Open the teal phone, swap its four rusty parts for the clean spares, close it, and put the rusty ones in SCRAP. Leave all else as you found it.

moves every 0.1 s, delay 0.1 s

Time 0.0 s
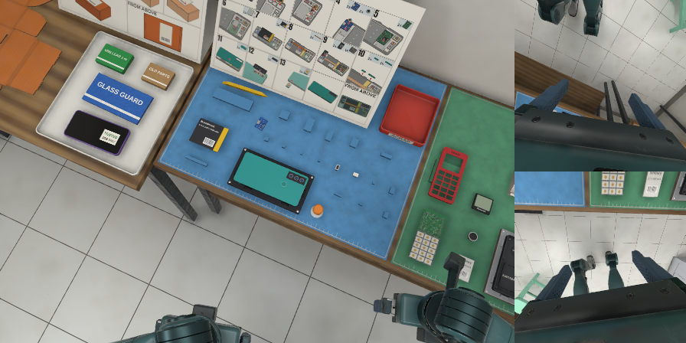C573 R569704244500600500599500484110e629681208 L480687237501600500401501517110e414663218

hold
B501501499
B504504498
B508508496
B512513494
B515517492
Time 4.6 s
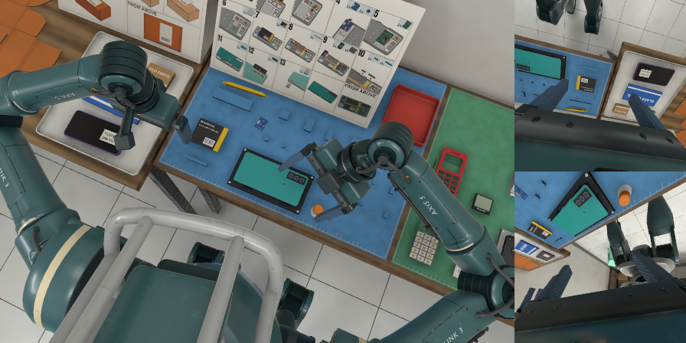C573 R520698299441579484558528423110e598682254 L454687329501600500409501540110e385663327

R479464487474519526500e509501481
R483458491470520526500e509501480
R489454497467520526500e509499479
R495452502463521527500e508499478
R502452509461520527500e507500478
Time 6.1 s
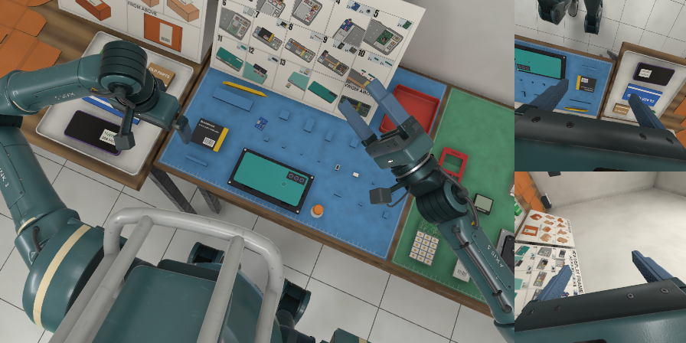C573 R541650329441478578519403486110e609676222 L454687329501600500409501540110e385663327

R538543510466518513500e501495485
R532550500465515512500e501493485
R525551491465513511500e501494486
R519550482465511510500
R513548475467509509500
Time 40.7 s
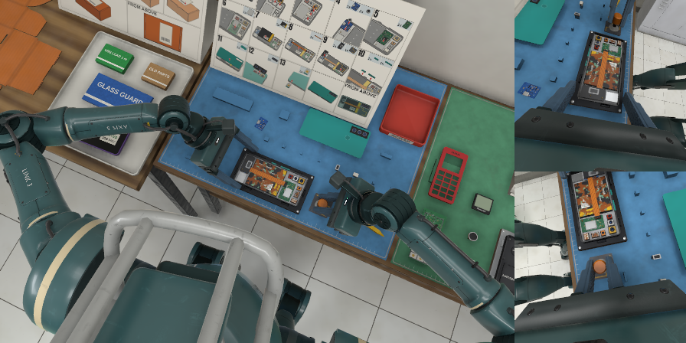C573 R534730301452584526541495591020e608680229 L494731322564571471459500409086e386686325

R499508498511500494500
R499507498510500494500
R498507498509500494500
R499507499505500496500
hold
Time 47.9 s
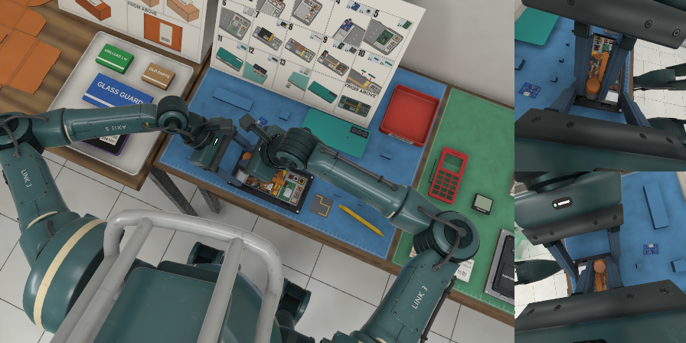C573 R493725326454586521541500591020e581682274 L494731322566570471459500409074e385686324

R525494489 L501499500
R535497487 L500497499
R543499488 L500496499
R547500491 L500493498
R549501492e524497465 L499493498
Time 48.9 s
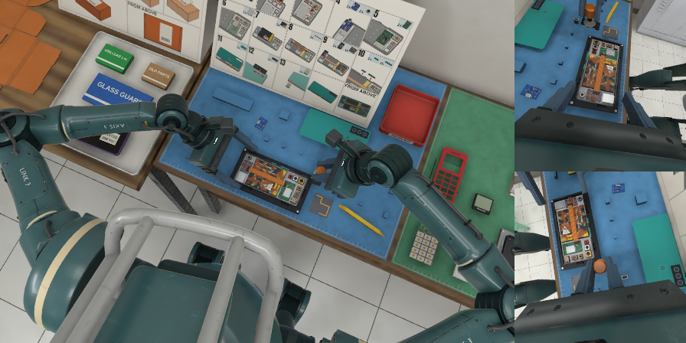C573 R534723317454586521541500591020e603679245 L494728321564571471459500409086e385684325

R507517499
R502514500
R500510500
R499507500
R500505500
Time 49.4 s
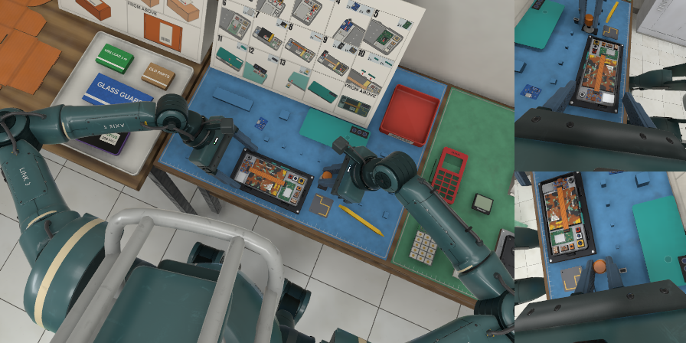C573 R537730317454586521541500591020e604683242 L494728321564571471459500409086e385684325

R500507500
R500509500499500499500
R499511500500500499500
R499511499504500497500
R499510499509500494500
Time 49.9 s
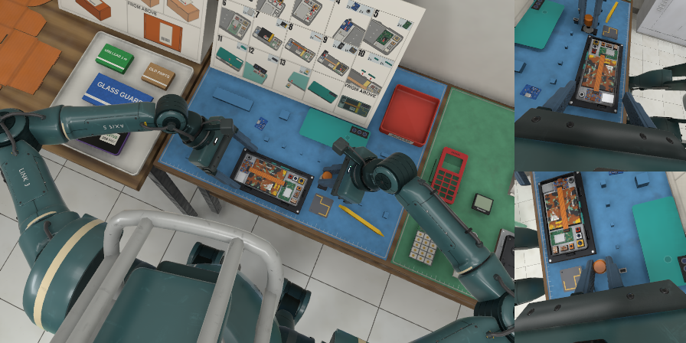C573 R537730317454586523541498591020e604683242 L494728321564571471459500409086e385683325

R499510498511500493500
R499509498511500494500
R499509498510500494500
R499509498509500494500
R499508499505500496500
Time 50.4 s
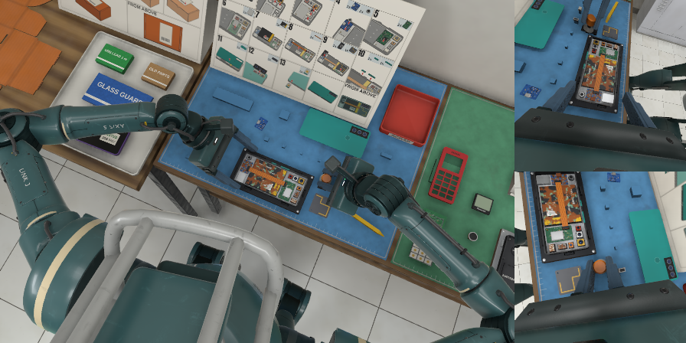C573 R537730316462583540540476588021e606683236 L494728321564571471459500409086e385684325

R499509499501500499500
hold
hold
L500501501500500500460
L500501501500500500460
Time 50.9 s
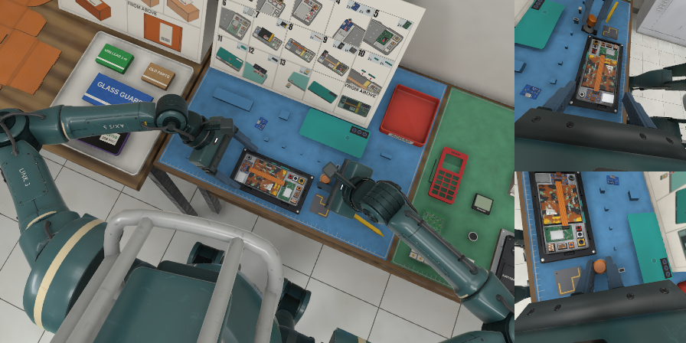C573 R537730316464582545539469587020e606683234 L494728321564571471459500409086e385684325

L500500501500500500460
L501500501500500500460
L501500500500500500460
L500501500500500500461
L500501501
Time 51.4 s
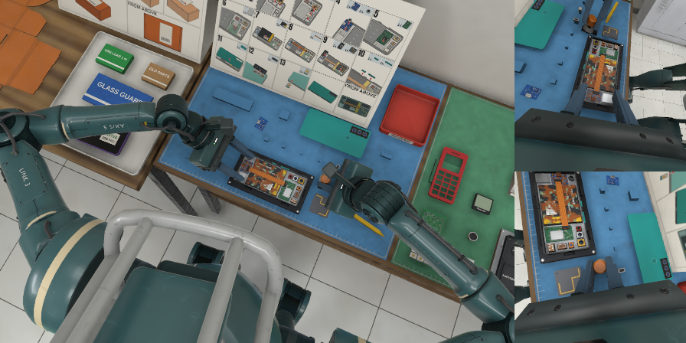C573 R537730316464582545539469587020e606683234 L494728321565571471459500409042e385684325

hold
hold
hold
R500507499 L501500500
R500497499 L505501500
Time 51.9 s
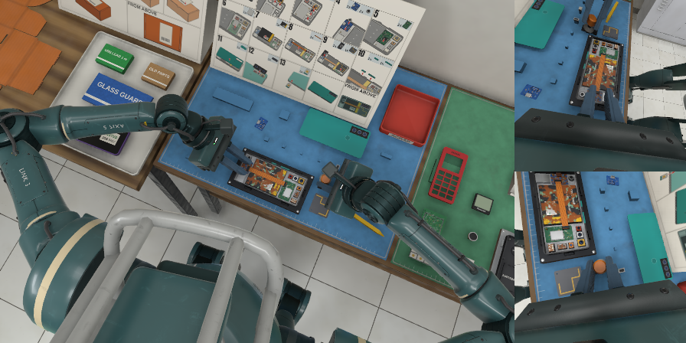C573 R537730316464582545539469587020e606683234 L494728321565571471459500409016e385684325

R498485499 L509502500
R490474499497500501500e499487511 L509502499
R480473498495500502500e497487518 L506502499
R466484496492500503500e491494529
R455495494488500505500e485499538 L501501500
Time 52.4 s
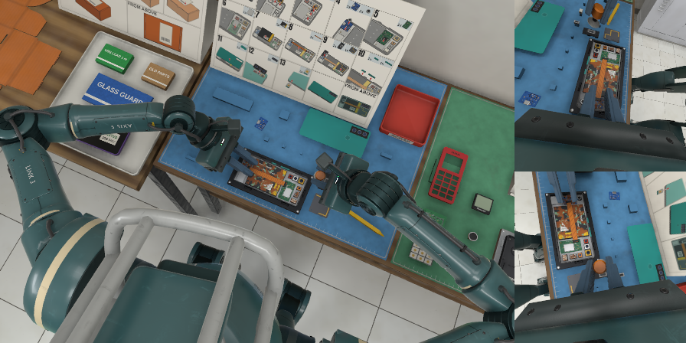C573 R532721315463584541540474588020e605679239 L497729321565571471459500409016e388685326

R452500494488500506500
R454500494489500506500
R465503494491500505500
R476507496494500504500
R488510498
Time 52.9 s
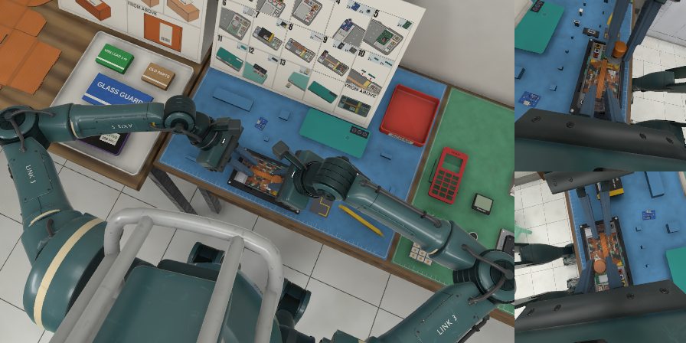C573 R508721311455587522541498591020e596681258 L497729321565571471459500409016e388685326

R496510500
R499507500
R500503500
hold
hold
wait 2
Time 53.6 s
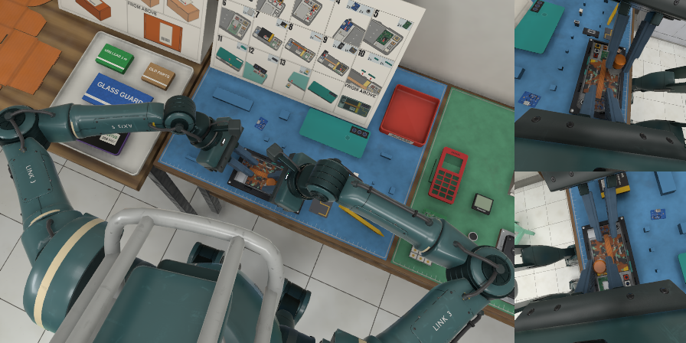C573 R506724311454586521541500591020e594683259 L497729321565571471459500409016e388685326

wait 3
R500504500 L500503500
R500509500 L500505500
R500510500 L500505500
R500509500 L500504500
L500503500
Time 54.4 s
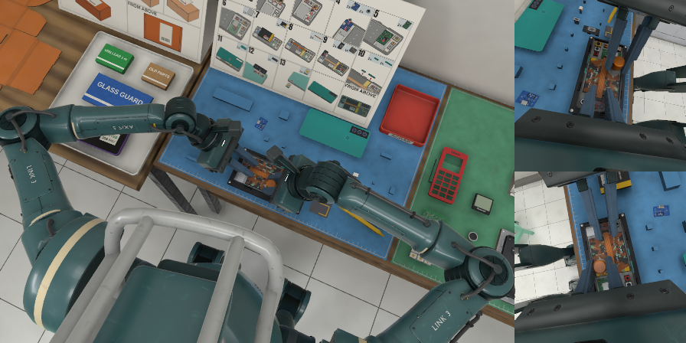C573 R506727311454586521541500591020e594685259 L497731321565571471459500409016e388685326

hold
hold
L500501501500500501492
hold
hold
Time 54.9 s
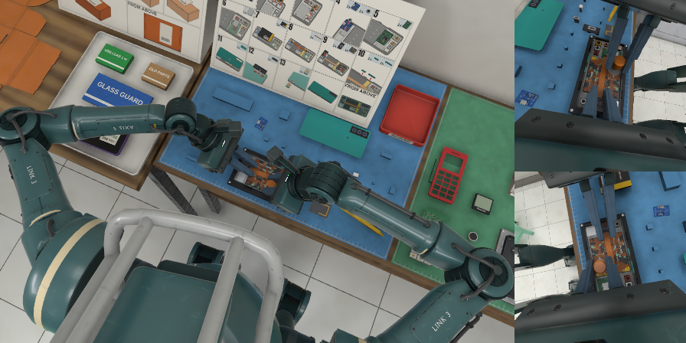C573 R506728311454586521541499591020e594685259 L497732321564571471459500409011e388685326

hold
L501500500500500500497
hold
R500504500
hold
L500499500
L500498500
L501497500
L500496500
L500497501
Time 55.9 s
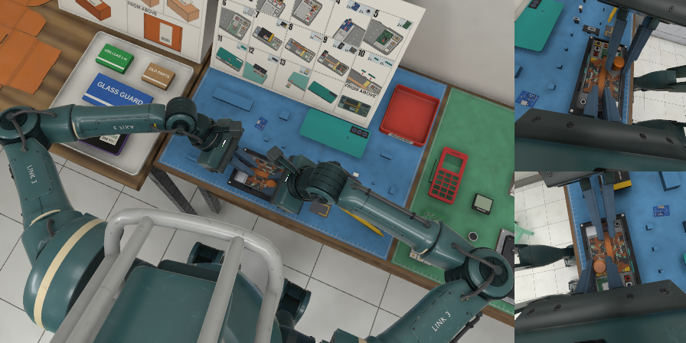C573 R506728311454586521541499591020e594685259 L498731321564571471459500409009e389685327

L500499501
hold
hold
L496499506499500499500
L490498512499500498500
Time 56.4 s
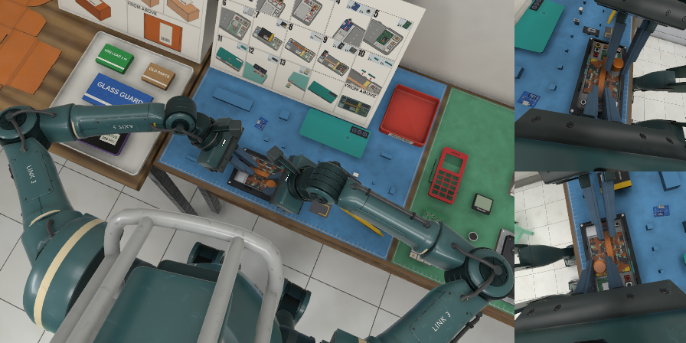C573 R506728311454586521541499591020e594685259 L497730321564571471459500409009e388685327

L477497517499500498500
L465496517
L454497513
L449498508
L447499502500500501500
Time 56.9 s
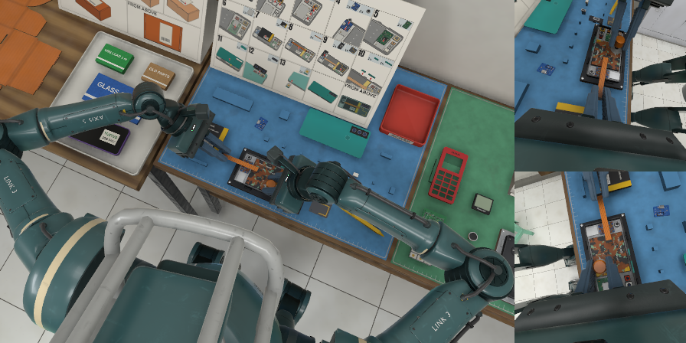C573 R506728311454586521541499591020e594685259 L479728329566569471459500409009e377682319

L450500496
L455501495
L464503497500500501500
L478509498
L490515499
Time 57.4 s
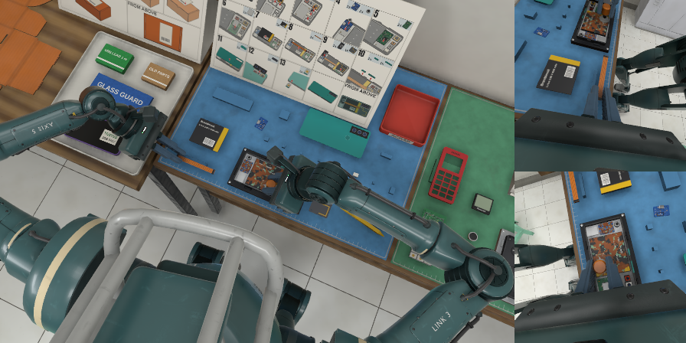C573 R506728311454586521541499591020e594685259 L456729328565570471460500408009e361672302

L496516500
L499513501
L500508500
hold
hold
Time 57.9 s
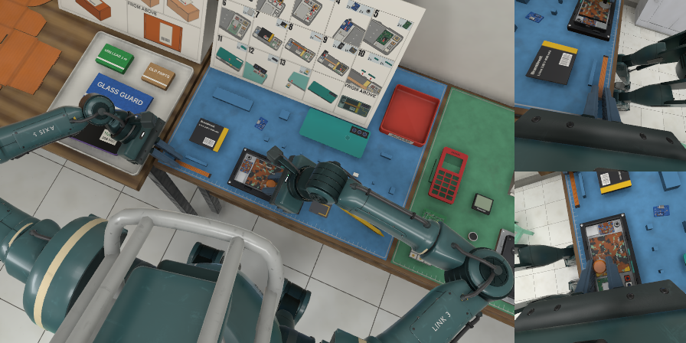C573 R506728311454586521541499591020e594685259 L453735327565571471459500409009e361673301

L500501500500500500508
hold
hold
L501501502
L501497502
L501490502
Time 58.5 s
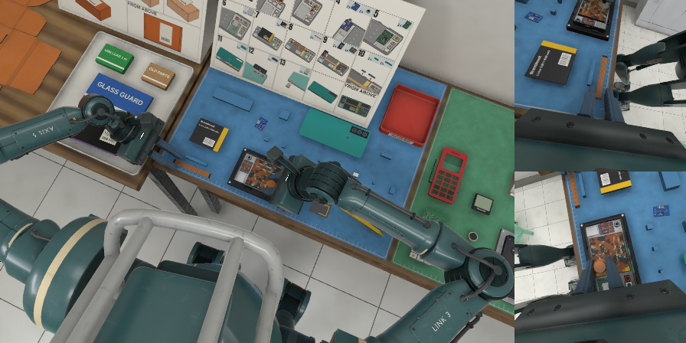C573 R506728311454586521541499591020e594685259 L453735327565571471459499409016e361673301

L500487500
L500489500
L500493500
L500497500
hold
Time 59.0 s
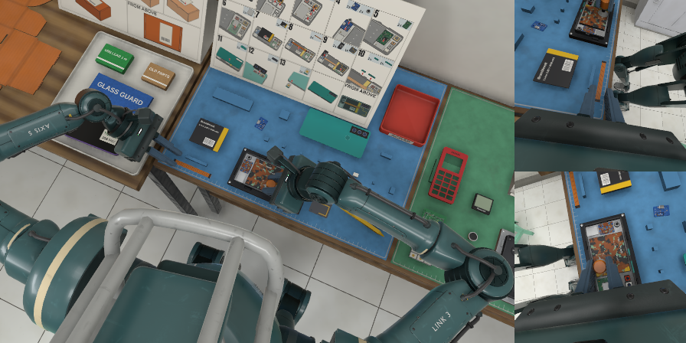C573 R506728311454586521541499591020e594685259 L453730327565571471459500409017e360671300

hold
L505495500500500500540
L511491498500500500540
L524494495500501501540
L537499493500501501540
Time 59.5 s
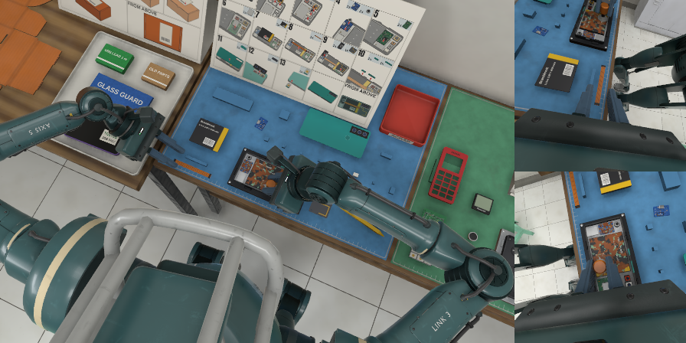C573 R506728311454586521541499591020e594685259 L455728327565571471460500409030e360672301

L546501492500500500540e522514529
L551500491500499500538e528515532
L553500490e534517533
L553500490
L549500491
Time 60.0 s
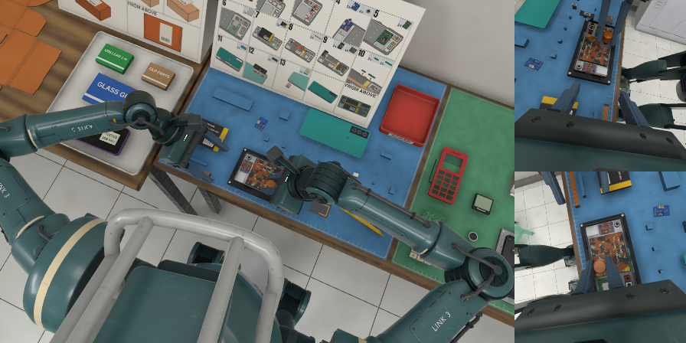C573 R506728311454586521541499591020e594685259 L481727322564571471459499409075e375681317

L543501492
L534504495
L523509496
L511512498
L503512500
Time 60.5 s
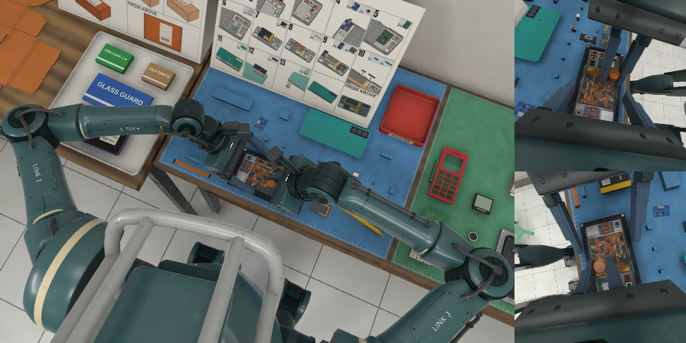C573 R506728311454586521541499591020e594685259 L502729318564571471459499409086e393687328

L500507501
hold
hold
L500500500500500500478
hold
hold
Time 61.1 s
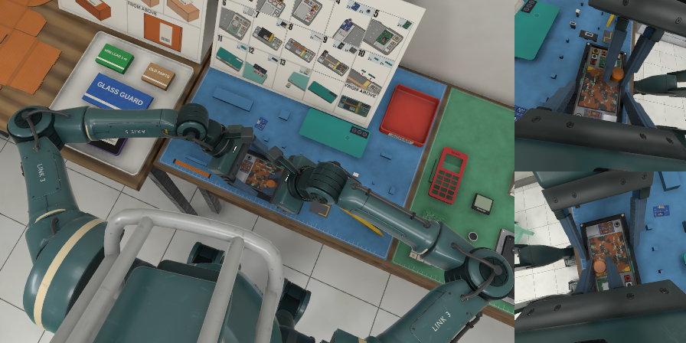C573 R506728311454586521541499591020e594685259 L503732318564571471459499409086e393689328

hold
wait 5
L500502500
L500504501
L500505501
L500507501
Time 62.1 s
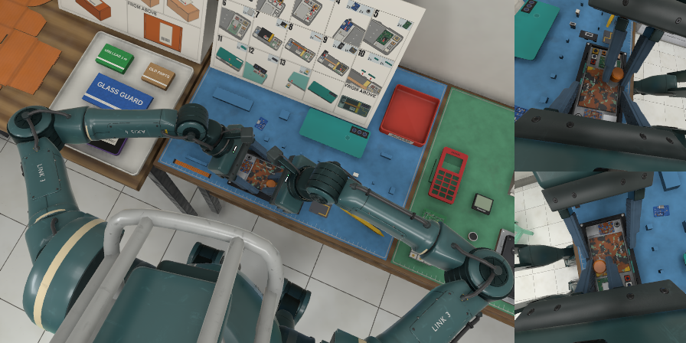C573 R506728311454586522541499591020e594685259 L503732318565571471459499409074e393689328

R500502500 L500508501
R500501500 L500510501
R500500500
R500499500499500500500
R500498500
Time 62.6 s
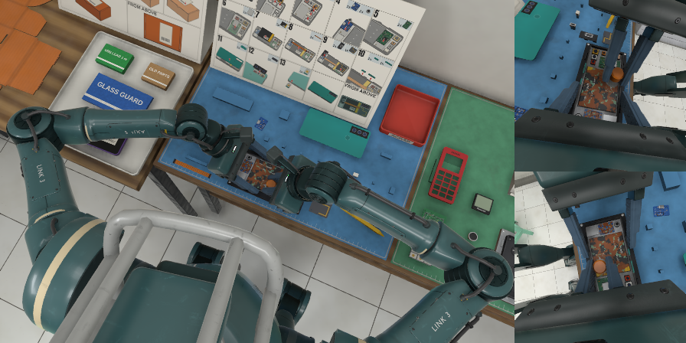C573 R506728311454586521541499591020e594685259 L503732318565570470459499409074e393689328

hold
R500497500
R500496500
hold
R500498501
hold
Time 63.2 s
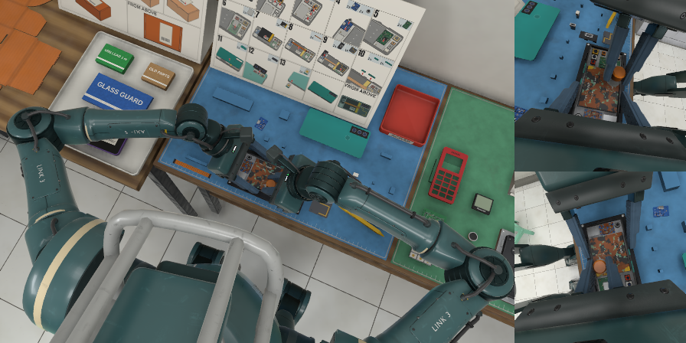C573 R506727311454586521541500591020e594684259 L503732318565570470459499409074e393689328

R501499501
R501498501
hold
R500499501
hold
